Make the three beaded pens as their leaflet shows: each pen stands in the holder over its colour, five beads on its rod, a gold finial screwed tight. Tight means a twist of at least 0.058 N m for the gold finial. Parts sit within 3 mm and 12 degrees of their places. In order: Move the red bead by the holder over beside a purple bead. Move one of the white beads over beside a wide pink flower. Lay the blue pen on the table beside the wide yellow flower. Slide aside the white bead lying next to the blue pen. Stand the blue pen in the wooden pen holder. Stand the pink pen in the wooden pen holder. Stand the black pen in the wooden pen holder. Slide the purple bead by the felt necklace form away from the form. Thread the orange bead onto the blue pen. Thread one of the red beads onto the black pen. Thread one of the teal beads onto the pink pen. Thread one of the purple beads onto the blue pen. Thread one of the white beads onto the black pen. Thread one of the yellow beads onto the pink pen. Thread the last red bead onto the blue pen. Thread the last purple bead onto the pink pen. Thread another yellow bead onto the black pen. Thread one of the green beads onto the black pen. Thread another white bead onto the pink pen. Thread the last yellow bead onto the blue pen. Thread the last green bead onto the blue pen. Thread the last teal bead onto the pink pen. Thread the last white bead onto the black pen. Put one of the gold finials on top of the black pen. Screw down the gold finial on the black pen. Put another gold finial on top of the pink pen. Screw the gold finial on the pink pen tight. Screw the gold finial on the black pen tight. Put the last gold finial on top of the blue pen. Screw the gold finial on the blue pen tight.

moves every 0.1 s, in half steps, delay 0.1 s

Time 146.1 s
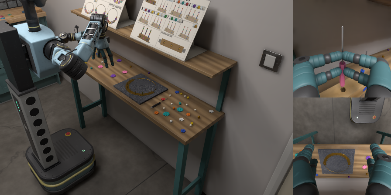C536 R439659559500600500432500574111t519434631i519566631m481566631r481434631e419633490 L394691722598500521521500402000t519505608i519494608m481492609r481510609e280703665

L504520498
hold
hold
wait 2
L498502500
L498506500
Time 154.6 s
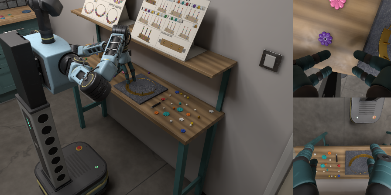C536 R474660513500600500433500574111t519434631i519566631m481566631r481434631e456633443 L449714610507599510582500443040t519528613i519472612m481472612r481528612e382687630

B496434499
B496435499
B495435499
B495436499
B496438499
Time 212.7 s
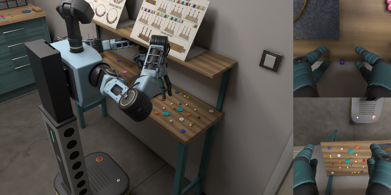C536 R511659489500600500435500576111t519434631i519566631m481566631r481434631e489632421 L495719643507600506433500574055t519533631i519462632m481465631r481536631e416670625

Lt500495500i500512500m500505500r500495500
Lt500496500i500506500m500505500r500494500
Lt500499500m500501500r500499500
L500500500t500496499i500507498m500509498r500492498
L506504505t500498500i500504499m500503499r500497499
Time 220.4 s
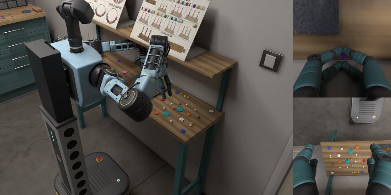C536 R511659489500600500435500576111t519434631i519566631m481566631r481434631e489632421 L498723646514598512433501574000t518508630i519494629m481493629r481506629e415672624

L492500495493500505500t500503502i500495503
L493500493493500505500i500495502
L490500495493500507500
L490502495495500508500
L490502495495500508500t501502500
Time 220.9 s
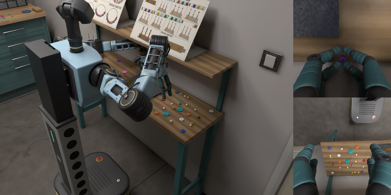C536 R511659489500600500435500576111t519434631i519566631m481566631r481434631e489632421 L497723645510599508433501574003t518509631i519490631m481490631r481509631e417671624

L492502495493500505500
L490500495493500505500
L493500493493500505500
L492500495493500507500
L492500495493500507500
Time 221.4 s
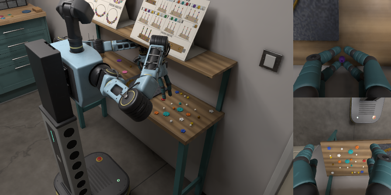C536 R511659489500600500435500576111t519434631i519566631m481566631r481434631e489632421 L496723644505600504433501574005t519511631i519490631m481490631r481510631e418670623

L490500495495500508500t499500500
L492500495495500506500t499499500
hold
hold
hold
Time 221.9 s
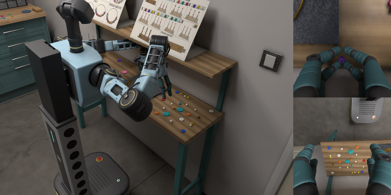C536 R511659489500600500435500576111t519434631i519566631m481566631r481434631e489632421 L494724643500600500433500574004t518510631i519490631m481490631r481510631e420669622

hold
hold
Lt500512500i500488500m500488500r500512500
L496496500502502496500
L492484497509502491500r500512500
L491470493516504484500t500501500i500498500m500498500r500503500
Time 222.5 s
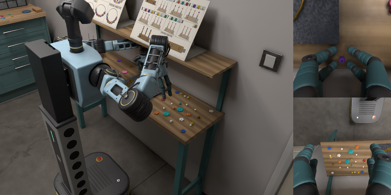C536 R511660489499600500435500576111t519434631i519566631m481566631r481434631e489632421 L494723643502600501433500575025t518521631i519480631m481480631r481520631e419670623

L489464491518510478500
L491468491516518478500i500501500m500501500
L493476491514528479500
L495482491512536481500
L497486492512542481500
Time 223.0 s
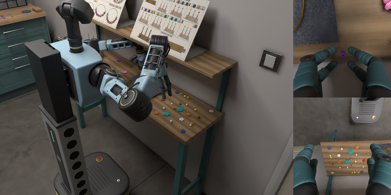C536 R511659489499600500435499576111t519434631i519566631m481566631r481434631e489632421 L494717641516598511442500581023t518519631i519480631m481480631r481520631e410672628

L497486494510544481500
L497488494508544481500
L495488493506544481500
L495488493506544479500
L494490495504544478500
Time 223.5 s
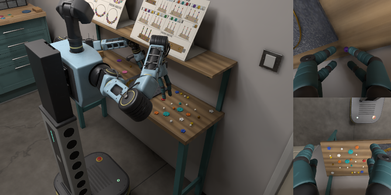C536 R511659489499600500435499576111t519434631i519566631m481566631r481434631e489632421 L494715640535593509473500596023t518519631i519480631m481480631r481520631e399674631

L494490495504544478500
L494490495502544478500
L494488495500544478500
L494488497500544478500
L494490497498544478500
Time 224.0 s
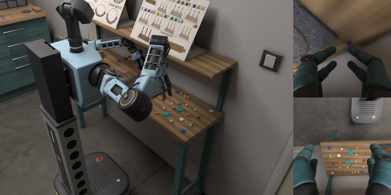C536 R511659489499600500435500576111t519434631i519566631m481566631r481434631e489632421 L493712639550587497504500600023t518519631i519480631m481480631r481520631e390674633

L494488497498544478500
L492490497496544479500
L494488499494544479500
L494490499492544479500
L494490499492544479500
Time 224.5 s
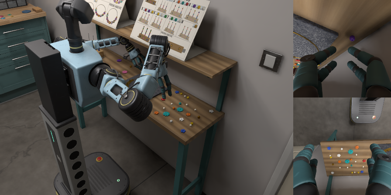C536 R511659489500600500435500576111t519434631i519566631m481566631r481434631e489632421 L493710638557579480532500595023t518519631i519480631m481480631r481520631e387675633

L494490495490544479500
L499490490490540481500
L509492471491534485500
L519494448493526489500
L534496419497516494500
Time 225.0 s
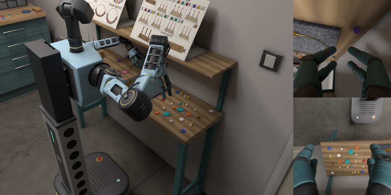C536 R511659489500600500435500576111t519434631i519566631m481566631r481434631e489632421 L494708634558569457559500581023t518519631i519480631m481480631r481520631e390677631

L545498396
L552498381
L555498375
L557498373
L557498373
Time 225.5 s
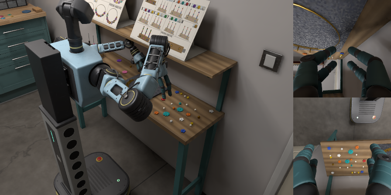C536 R511659489500600500435500576111t519434631i519566631m481566631r481434631e489632421 L504708610557568455562500579023t518519631i519480631m481480631r481520631e397680628

L557498373
L555498373
L555498373
L555498373
L557498373
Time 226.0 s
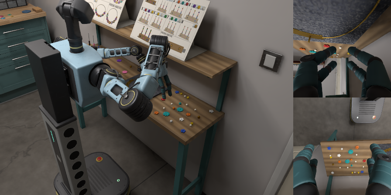C536 R511659489500600500435500576111t519434631i519566631m481566631r481434631e489632422 L515709587557568455562500579023t518519631i519480631m481480631r481520631e407682623

L557498373
L555498373
L555498375
L555498375
L555498375
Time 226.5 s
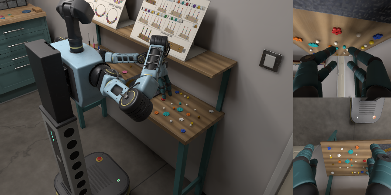C536 R511660489500600500435500576111t519434631i519566631m481566631r481434631e489632422 L528709561557568455562500578023t518519631i519480631m481480631r481520631e423682612

L555498373
L552498381
L537498415
L519498454
hold
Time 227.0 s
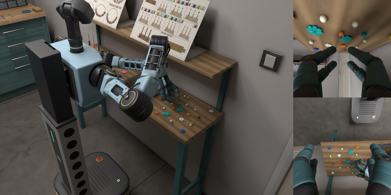C536 R511660489500600500435500576111t519434631i519566631m481566631r481434631e489632422 L538709537557568455562500578023t518519631i519480631m481480631r481520631e437679595

hold
hold
hold
L498518500493500491500t500503500i500498500m500498500r500502500
L500534500488500483500
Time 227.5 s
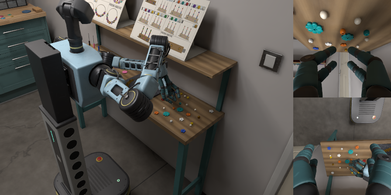C536 R511660489499600500435500576111t519434631i519566631m481566631r481434631e489632422 L539709536558567454562500579024t518520631i519480631m481480631r481520631e437679593

L502546502484500480500
L502546500484500480500
L502540500487498485500
L502534498
L500526498497500494500
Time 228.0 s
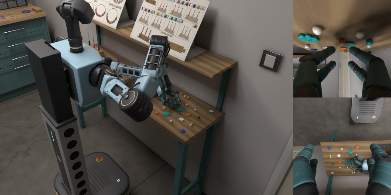C536 R511660489499600500435500576111t519434631i519566631m481566631r481434631e489632422 L540717536565556449562500579028t518522631i519478631m481478631r481522631e433686593

L500520498
L498512500
L498506500
hold
hold
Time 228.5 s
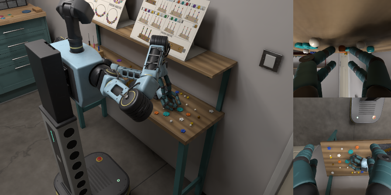C536 R511659489500600500435500576111t519434631i519566631m481566631r481434631e489632422 L540720536566554448562500579028t518522631i519478631m481478631r481522631e432687591

Lt500494500i500505500m500506500r500494500
Lt500490500
Lt500495500r500494500
Lt500495500i500505500m500506500r500494500
Li500505500
Li500505500
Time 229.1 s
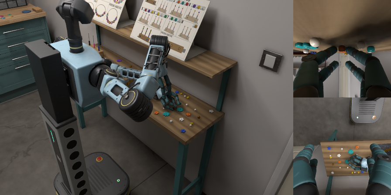C536 R511659489500600500435500576111t519434631i519566631m481566631r481434631e489632422 L540720536566554448562500579014t518513631i519483631m481486631r481514631e432687591

Lt500498499i500504499m500504499r500496499
Lt500494498i500509497m500508497r500491497
Lt500493497i500511496m500510496r500490496
Lt500494498i500509496m500507497r500493497
Lt500495499i500508497m500503499r500497499
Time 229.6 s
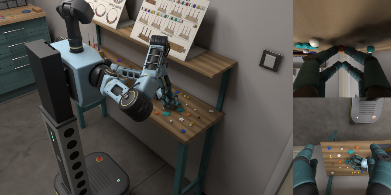C536 R511660489500600500435500576111t519434631i519566631m481566631r481434631e489632422 L540720536566554448562500579010t518511630i519485631m481493629r481506629e432687591

Lt500497499i500506498m500501500r500499500
Li500505499m500499500r500501500
Lt500498499i500504499
Li500503499m500499500r500501500
L498494500t500497499i500505499m500501500r500499500
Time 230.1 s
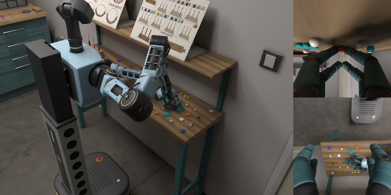C536 R511660489500600500435500576111t519434631i519566631m481566631r481434631e489632422 L540720536566554448562500579011t518512631i519485631m481492629r481508630e432687591

L498484500t500496498i500506498m500502499r500498499
L496472502500498500500t500496499m500501500
L494462503i500505498r500499500
L492466503
L494476501
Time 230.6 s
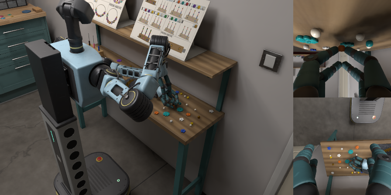C536 R511660489499600500435500576111t519434631i519566631m481566631r481434631e489632422 L540716536566554449561500579010t518512631i519485631m481492630r481507629e432687592

hold
hold
hold
L470488535498492500500
L443478569498484500500
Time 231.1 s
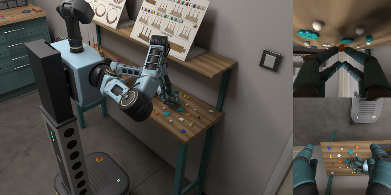C536 R511660489499600500435499576111t519434631i519566631m481566631r481434631e489632422 L539714537567554449560500580010t518512631i519485631m481492630r481507630e431687595

L420470594498478500500
L413468604500476500500
L411468603500474500500
L413468604500474500500i500507498m500503499r500498499
L413468604500474500500t500495498i500508497m500504498r500496498
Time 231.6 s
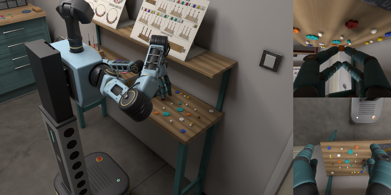C536 R511659489499600500435499576111t519434631i519566631m481566631r481434631e489632422 L524709556574554460547501588010t518512631i519485631m481492630r481507630e417691608

L413468604500472500500t500494498i500509497m500505498r500495498
L413468606500472500500
L413468606500472500500
L413468606500474500500e399482544
L413468606500474500500e399474542
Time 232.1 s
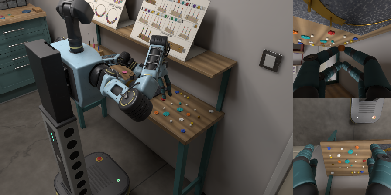C536 R511659489499600500435499576111t519434631i519566631m481566631r481434631e489632422 L507702578580554475529501596009t518511631i519486631m481493629r481506629e396693618

L413468604500474500500e397466540
L413468604500472500500e396460534
L413468604500472500500
L413468604500472500500
L413468606500472500500
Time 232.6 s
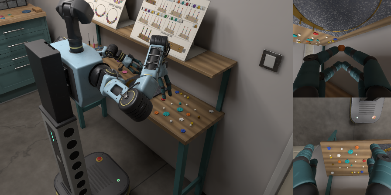C536 R511659489499600500435499576111t519434631i519566631m481566631r481434631e489632422 L490696600584554491510501599009t518511631i519486631m481493629r481506629e375686626

L413468606502474500500
L413468606502474500500e392398511
L413468606500472500500e395374505
L413468606500472500500
L413466604500472500500
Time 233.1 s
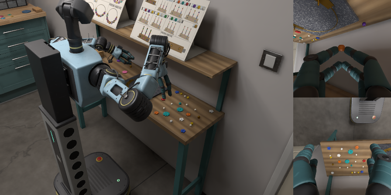C536 R511659489499600500435499576111t519434631i519566631m481566631r481434631e489632422 L470689625584554509489501599009t518511631i519486631m481493629r481506629e348663629

L413466602502474500500
L415466600502474500500
L415466602500474500500
L413466604500472500500
L413466606500472500500i500507498m500502499r500497499
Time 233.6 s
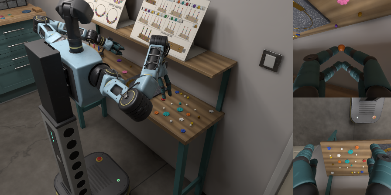C536 R511659489500600500435500576111t519434631i519566631m481566631r481434631e489632422 L455683644581554523472501596009t518511631i519486631m481493629r481506629e338633623

L417468600500472500500t501497499i500505499m500501500r500499500
L440476572e500436462
L466486539502488500500t500496498i500507498m500502499r500498499e502464480
Li500506498m500501499r500499499e503484492
Lt500497498e500498498
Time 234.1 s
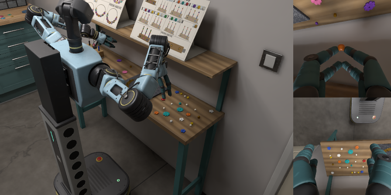C536 R511659489500600500435500576111t519434631i519566631m481566631r481434631e489632422 L442678660577554535458501591009t518511631i519485631m481493630r481507630e336616613

Lt500497499m500501500
hold
B499503500
B497511501
B493523501
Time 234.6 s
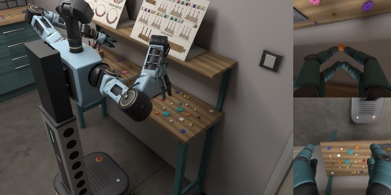C536 R511660490499600500435499576111t519434631i519566631m481566631r481434631e489632422 L441678660576554535458500591010t519511631i519486631m481493630r481507629e336616613

B489535502
B486545503
L492500503 B483553504
B481559503
B481561503
